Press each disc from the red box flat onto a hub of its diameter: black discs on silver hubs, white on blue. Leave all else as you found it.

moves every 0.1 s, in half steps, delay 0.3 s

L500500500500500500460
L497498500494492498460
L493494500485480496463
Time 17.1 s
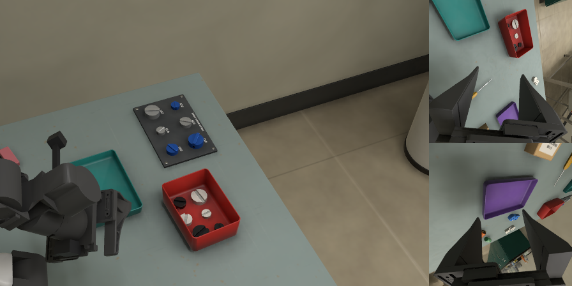C548 R512759338503577564432455557075 L473745428545582535589459482075

L493488500476468492500
L498484503469456492500
L502480504464450491500
L505484506463446493500
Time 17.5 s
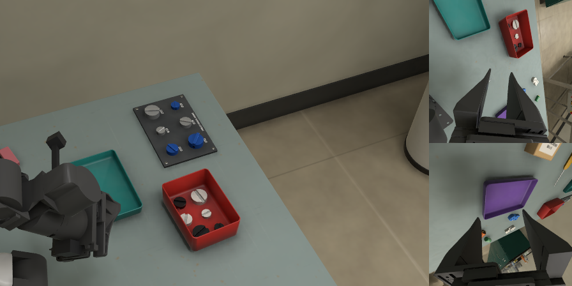C548 R512759338503577564432455557075 L473745428544583535590458487033

L509488504463444493500
L511492506463444493500
L514492505465444494500
L515494506465442494500
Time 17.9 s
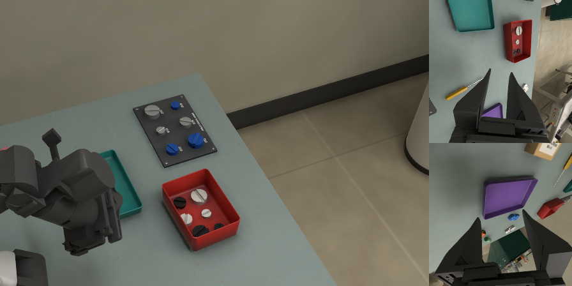C548 R512759338503577564432455557075 L474742430539586533588455513033

L518494506466442492500
L519496504468442493500
L521498506468440493500
L524502505469440495500
